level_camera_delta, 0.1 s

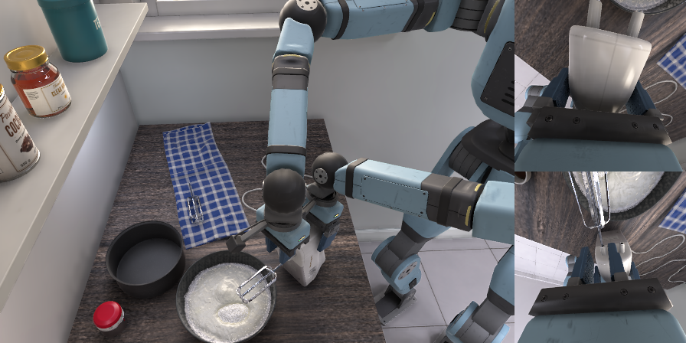R 37 623 416, 0 100 1, -67 -1 74, 26. L 108 688 506, -19 97 -17, -66 0 75, 86. Camera 842, -1 70 72, 100 2 0

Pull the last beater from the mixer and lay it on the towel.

R499506500 L500500500500500500490
